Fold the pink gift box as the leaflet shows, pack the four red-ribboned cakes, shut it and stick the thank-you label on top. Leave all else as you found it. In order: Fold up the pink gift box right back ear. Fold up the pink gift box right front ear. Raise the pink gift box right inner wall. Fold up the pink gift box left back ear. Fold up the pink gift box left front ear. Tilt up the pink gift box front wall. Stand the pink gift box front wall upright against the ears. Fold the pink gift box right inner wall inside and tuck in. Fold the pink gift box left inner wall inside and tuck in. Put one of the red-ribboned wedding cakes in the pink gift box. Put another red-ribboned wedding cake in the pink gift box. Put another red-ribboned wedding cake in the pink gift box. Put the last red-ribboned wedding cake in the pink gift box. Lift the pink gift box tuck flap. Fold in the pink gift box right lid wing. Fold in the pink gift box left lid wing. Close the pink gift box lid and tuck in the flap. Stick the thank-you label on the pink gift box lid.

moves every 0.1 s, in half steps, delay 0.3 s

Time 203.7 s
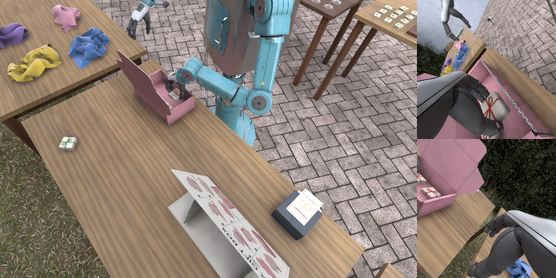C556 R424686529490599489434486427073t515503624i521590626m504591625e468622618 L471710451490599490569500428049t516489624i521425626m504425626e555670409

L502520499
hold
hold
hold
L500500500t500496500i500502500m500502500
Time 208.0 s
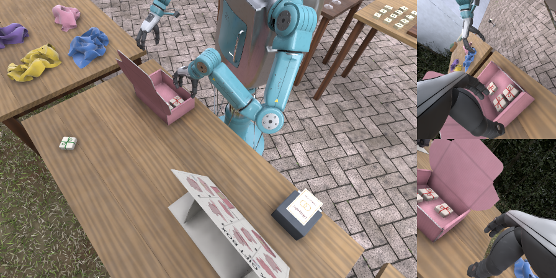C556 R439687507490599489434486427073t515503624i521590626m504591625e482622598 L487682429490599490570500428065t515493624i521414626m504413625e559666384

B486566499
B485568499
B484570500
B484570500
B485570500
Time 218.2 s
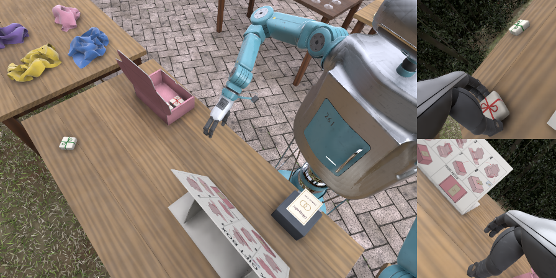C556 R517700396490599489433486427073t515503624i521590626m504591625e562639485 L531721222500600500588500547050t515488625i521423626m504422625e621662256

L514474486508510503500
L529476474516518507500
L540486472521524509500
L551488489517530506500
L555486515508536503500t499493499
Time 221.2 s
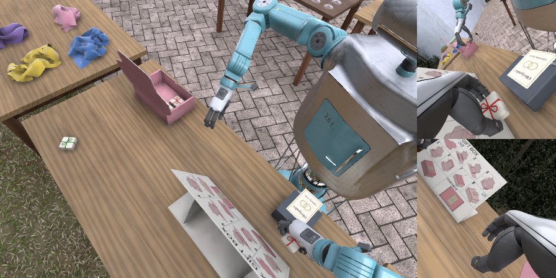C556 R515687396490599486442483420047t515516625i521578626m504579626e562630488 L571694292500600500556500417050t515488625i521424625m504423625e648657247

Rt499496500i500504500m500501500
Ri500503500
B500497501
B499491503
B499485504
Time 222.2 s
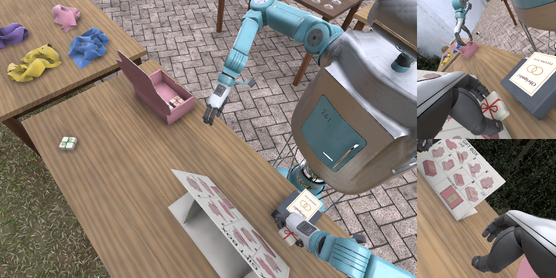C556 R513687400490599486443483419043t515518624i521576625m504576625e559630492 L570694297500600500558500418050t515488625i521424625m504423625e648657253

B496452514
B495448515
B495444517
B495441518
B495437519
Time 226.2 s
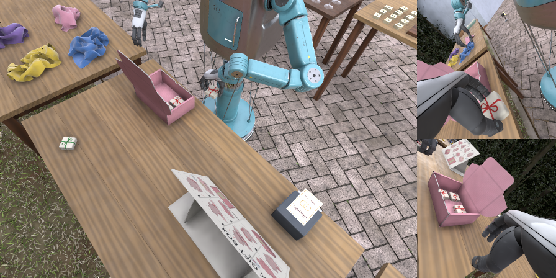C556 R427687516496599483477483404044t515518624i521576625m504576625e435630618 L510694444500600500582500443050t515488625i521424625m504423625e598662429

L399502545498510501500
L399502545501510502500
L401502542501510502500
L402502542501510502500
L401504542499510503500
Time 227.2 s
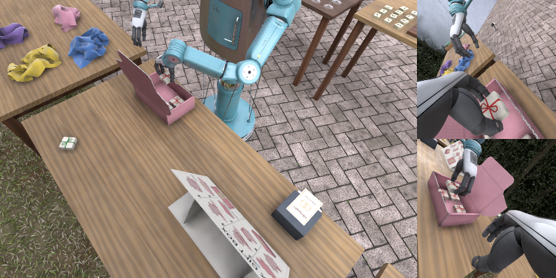C556 R426687516496599483477483404044t515518624i521576625m504576625e435630618 L458696466500600500570500429050t515488625i521424625m504423625e542664440

L500566500499500503500
L502552499
L502542499
L500534500
L500520500
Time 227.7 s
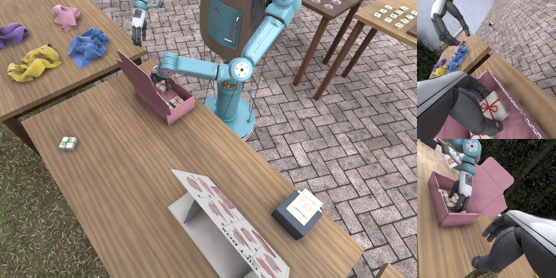C556 R426687516496599483477483404044t515518624i521576625m504576625e435630618 L454713468501600500569500428050t515488625i521424625m504423625e539668447

hold
hold
hold
Lt500496500i500502500m500501500
Lt500501500i500501500m500501500
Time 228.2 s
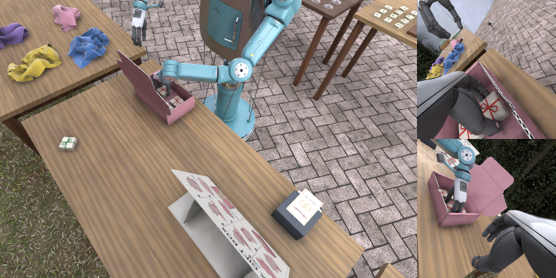C556 R426687516496599483477483404044t515518624i521576625m504576625e435630619 L454720468500600500569500428050t515488625i521424625m504423625e539669449

Li500499500m500499500
Lt500501500i500498500m500498500
Lt500502500i500497500m500497500
Lt500503500i500497500m500497500
Lt500505500i500492500m500493500
Lt500502500m500493500
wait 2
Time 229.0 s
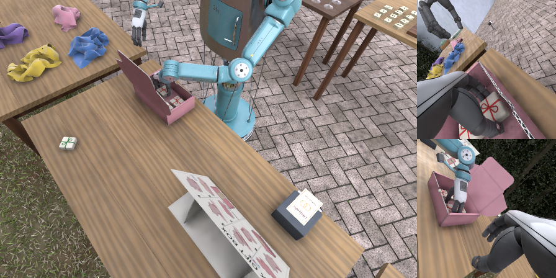C556 R426687516496599483477483404044t515518624i521576625m504576625e435630618 L454720468500600500569500428057t515492625i522420625m504420625e539669449

hold
Lt500499500
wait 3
Re505514502
Re510528503
Re512534504
Re514540503
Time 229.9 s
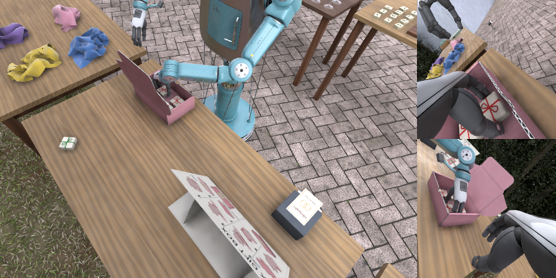C556 R426687516496599483478483404044t515518624i521576625m504576625e435630618 L454720468500600500569500428064t515493625i522414625m504414625e539669449

Re519548504
Re525562497
Re530572495
Re534580489
Re540584482
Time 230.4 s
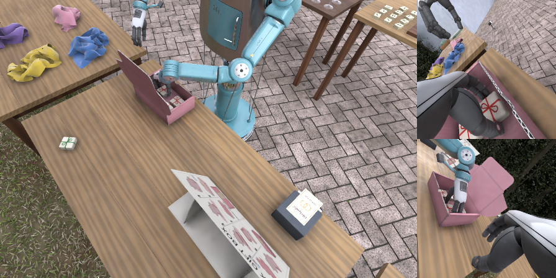C556 R426687516496599483478483404044t515517624i521576625m504576625e438639619 L454720468500600500569500428064t515493625i522414625m504414625e539670449

Re544584475
Re545582466
Re546582457
Re547578450
Re546568446
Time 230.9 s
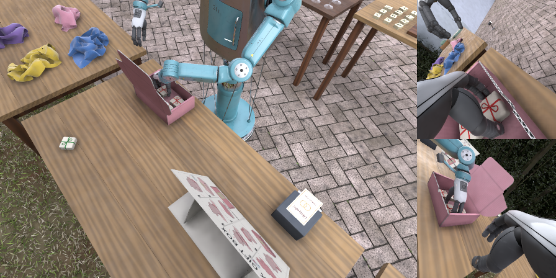C556 R426687516496598483477483404044t515517624i521576625m504576625e448659616 L454720468500600500569500428064t515493625i522414625m504414625e539669449

Re531542463
hold
hold
hold
R503478464498508501500 L500456500
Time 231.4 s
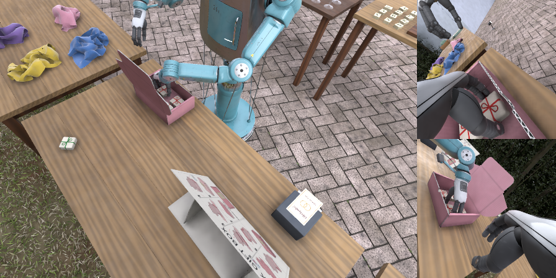C556 R427687516496599483477483404044t515517624i521576625m504576625e459677605 L454720468500600500569500428064t515493625i522414625m504414625e539669449

R507456429498516501500 L499412498
R509444411498520501500 L500390496
R509446411498520501500e463506386 L503396492502498499500t500498500i500503500m501503500
R509446411498520501500 L510420481508490499500t500492500i500506500m501508500
R511446410496520501500 L518450463517480500500t500490500m500506500
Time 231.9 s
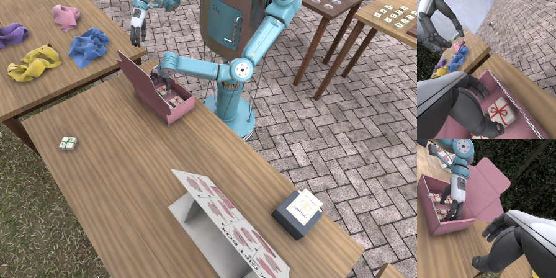C556 R427682507495598483471482406044t515517624i521576625m504576625e455678597 L454709468500600499569500428064t515493625i522414625m504414625e539667446

R511444410497520503500 L526476451523474500500t500496500i500505500m500505500
R509444413497520503500 L530486445526470501500t500497500i500505500m500504500
R509446413498520501500 L530490444526470501500i500502500m500501500
R509446413498520501500 L530492444526470501500t501494499i499504500m500502500
R509446411496520501500e493448404 L530492444524470501500t501500500i499500500m499500500
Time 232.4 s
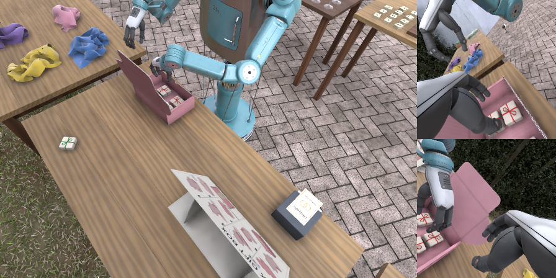C556 R430667484490598483454480413044t515517624i521576625m504576625e447677567 L458694461499599512579508439049t515485625i522421625m504421625e544665440

R509446411496520501500e478432421 L532492445524470501500t500497500i500503500m500502500
R509446413496520501500e469416430 L532492445524470501500t500501500i501500500m500501500
R509446413497520503500e473406435 L532494445526470501500
R509446413496518501500e482400436 L532492445526470501500i500499500
R510450419496518501500e492402441 L532492445524470501500
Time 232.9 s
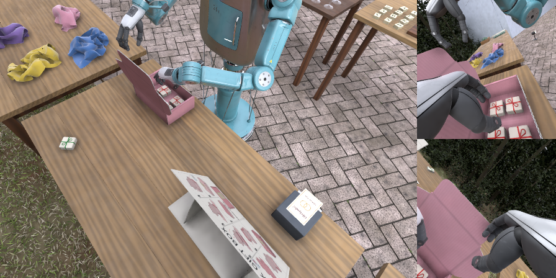C556 R432653461486598483439478423044t515517624i521576625m504576625e444664541 L466691447491594533592520466043t515482624i521425625m504423625e557669436

R506468448498512501500e499436464 L530492445524470501500
L530492445524470501500
R499500498 L533494447525470499500
R498502501 L531492447526470501500
L532492445524470501500
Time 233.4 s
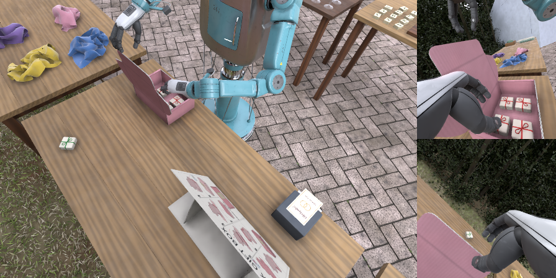C556 R434642443482597484429476433044t515517624i521576625m504576625e440641526 L474688433479585549597526497044t515482624i521424625m504424625e569671435

L531492447524470501500
L528492451524470501500
L521490455524470501500
L517490459526470501500
L510486460526470501500
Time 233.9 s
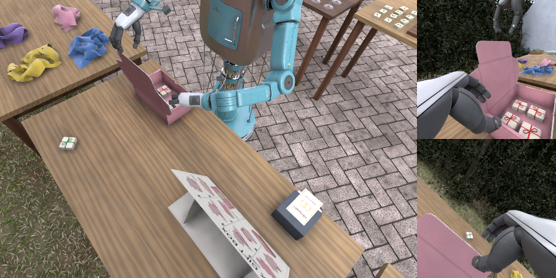C556 R433642443482597484430476433044t515517624i521576625m504576625e440641526 L482686420463572559593524529044t515483624i521424625m504424625e579672435

L501480459524470501500
L493476460523470500500
L481472467523470500500
L472468472524470501500
L465466475524470501500
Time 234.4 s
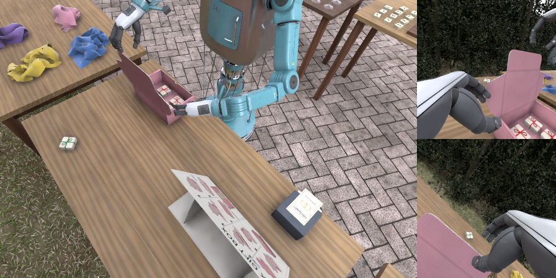C556 R433642443482597483430476433044t515517624i521576625m504576625e440641526 L484681409446558561581515557044t515483624i521424625m504424625e584673436

L465468477524472501500
L478480487515480501500
L492492495
hold
hold
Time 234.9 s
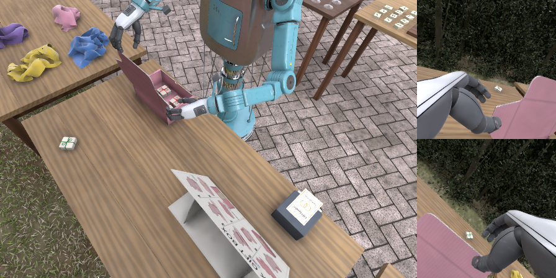C556 R433642443482597484430476433044t515517624i521576625m504576625e440641526 L476673402431544557564501577044t515483624i521424625m504424625e581673436

hold
R497524497498498501500e488502513
R493548492497498503500e485512523
R488560492497498503500
R490554491497500503500
R496534495
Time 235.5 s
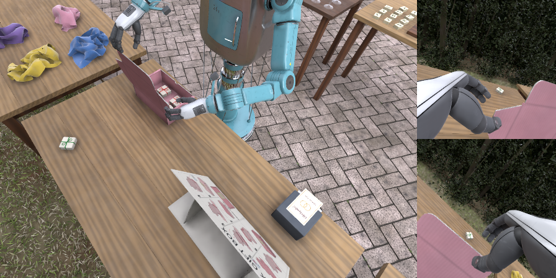C556 R433644442482597483430475433044t515517624i521576625m504576625e439641527 L475672401430544556562500578044t515483624i521424625m504424625e580673436

R499512498498500501500
R500502500
hold
hold
Rt500505500i500496500m500495500
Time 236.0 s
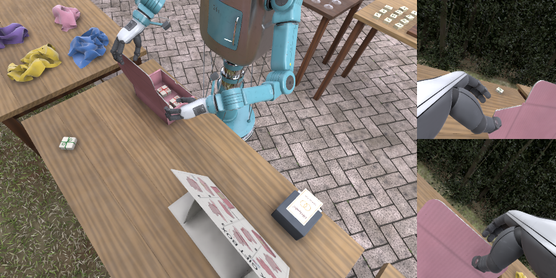C556 R431654441480596481431473433044t515517624i521576625m504576625e439646530 L475672401430544556562500578044t515483624i521424625m504424625e580673435

hold
Rt500505500i500496500m500495500
Rt500504500i500496500m500495500
Rt500504500i500496500m500495500
Rt500504500i500496500m500495500
Rt500504500i500496500m500495500
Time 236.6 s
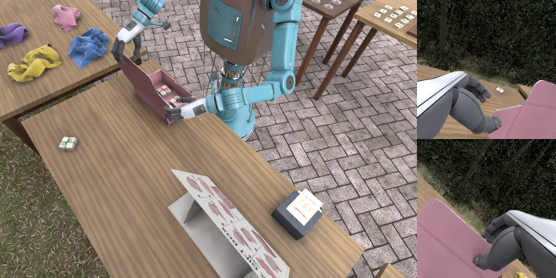C556 R431654441480596481431473433035t515522624i521572625m504571625e439646530 L475672401430544556562500578044t515483624i521424625m504424625e580673435

Rt500504500i500496500m500495500
Rt500504500i500496500m500495500
Rt500504500i500496500m500495500
Rt500504500i500496500m500495500
Rt500504500i500496500m500495500
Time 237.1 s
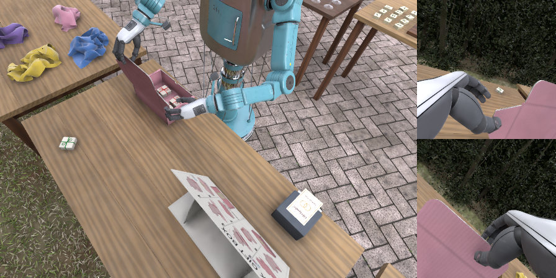C556 R431654441480596481431473433022t515528624i521566625m504563625e439646530 L475672401430544556562500578044t515483624i521424625m504424625e580673436

Rt500504500i500496500m500495500
Rt500504500i500496500m500495500
Rt500504500i500495500m500495500
Rt500505500i500495500
Rt499500500i500495500m500500499
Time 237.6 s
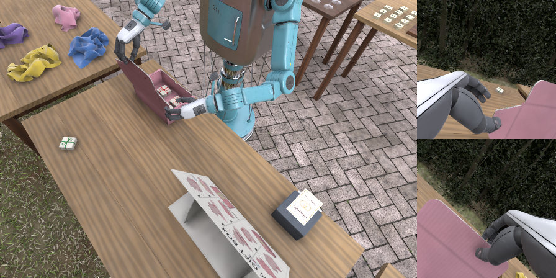C556 R431654441480596481431473433009t515534624i521560625m504555625e439646530 L475672401430544556562500578044t515483624i521424625m504424625e580673436

Rt500499500i500495500m500500499
Rt501513495i499493497m501494497
Rt503526489i499486493m501489496
Rt504535483i498481489m501487494
Ri498482490
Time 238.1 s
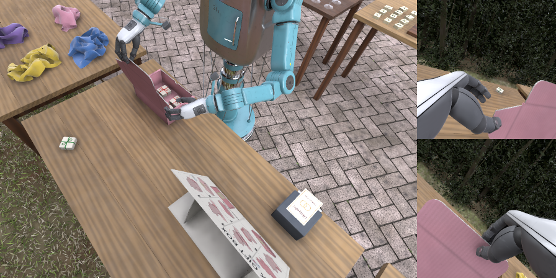C556 R431654441480596481431473433003t515535625i521553626m504553626e439646530 L475672401430544556562500578044t515483624i521424625m504424625e580673436

R504500505494500507500t504532484m500487493
R511502513483500517500
R518502519475500525500i498481490
R521506522474500527500
R521508522472500528500
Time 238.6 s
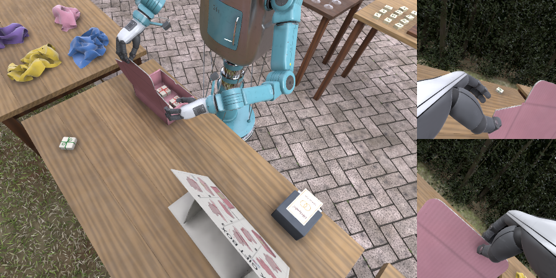C556 R432654441479596480431471433000t515540624i521552625m505552626e439647531 L475672401430544556562500578044t515483624i521424625m504424625e580673436

R521510520472500528500e497532537
R522514519472500528500e500530534
R523518521474500527500
R523522521474500527500
R523528521473502530500t505530485i497479489m504485491
